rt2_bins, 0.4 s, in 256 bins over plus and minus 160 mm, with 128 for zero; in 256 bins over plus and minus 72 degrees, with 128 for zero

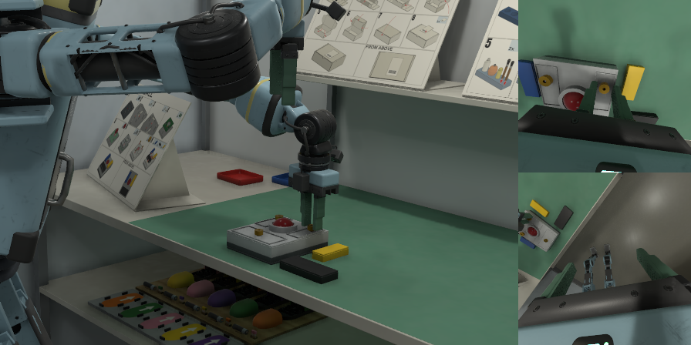R 445 -168 1172, 0 0 -100, 0 -100 0, 110. L 579 179 841, 1 1 -100, 49 -87 -1, 27. Base. Camera 214 -1504 1362, 14 96 -23, 99 -14 2

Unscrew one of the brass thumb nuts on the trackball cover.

0 128 128 128 128 128 128 0 128 128 128 128 129 54 227 128 128 128
